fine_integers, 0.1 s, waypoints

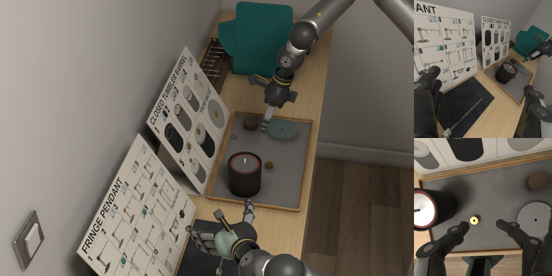R 556 -151 149, 25 10 -96, 1 -100 -10, 42, tips 0 -31 145, 23 100 131, 0 29 147, -23 100 131. L 546 360 243, 55 -76 -36, -70 -65 30, 126, tips 0 76 145, 23 -74 147, 0 -74 147, -23 -74 147. Base. Camera 273 1233 1249, 25 -73 -64, -95 -30 -3
55572,-15100,14940,-30189,-20,-3839,4169,0,-3088,14500,2303,10031,13106,0,2851,14666,-2303,10042,13117,54643,35980,24277,20518,-6494,11816,12610,0,7575,14485,2303,-7410,14652,0,-7410,14652,-2303,-7410,14652,0,0,0

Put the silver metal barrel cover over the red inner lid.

54710,-20234,13867,-30336,3110,-2523,6390,0,-4388,14500,2303,10186,12895,0,4051,14666,-2303,10173,12962,54655,36015,24242,20526,-6500,11828,12610,0,7576,14485,2303,-7410,14652,0,-7410,14652,-2303,-7410,14652,-59,1,0
